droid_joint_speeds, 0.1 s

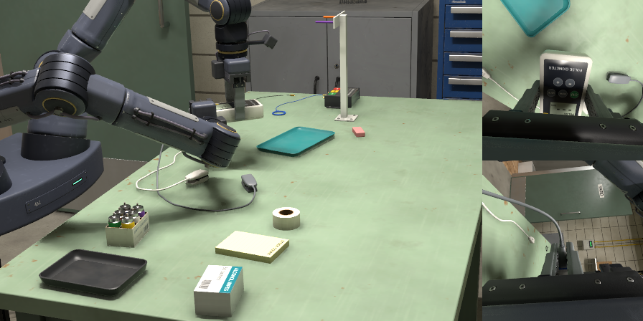R joints -5 75 23 62 42 87 -29, 440 156 946, -65 76 0, -1 0 100, 11. L joints 9 31 21 85 -32 72 -118, 511 214 948, 0 0 -100, 64 -76 0, 65. Torso joints 455. Camera 1268 -1308 1417, -42 85 -33, 90 43 -5

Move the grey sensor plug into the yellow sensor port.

[0.07, -0.11, 0.01, 0.23, 0.00, -0.07, -0.09, 1.00, 0.00, 0.00, 0.00, 0.00, 0.00, 0.00, 0.00, 0.50, 0.000]
